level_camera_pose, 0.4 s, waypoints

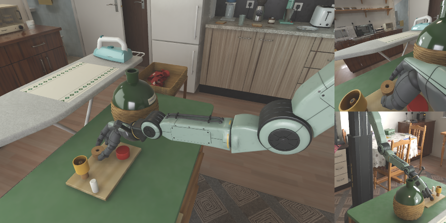R -242 533 533, -64 72 -27, -39 0 92, 34, tips 19 19 149, 19 92 150, 8 53 90, -13 48 80. Camera 588, 1 56 83, 100 -1 0
R440633383436572473461500592034t500500500i500500500m500500500r500500500

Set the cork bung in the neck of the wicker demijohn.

R438634383436572473461500592023t500507500i500490500m500500501
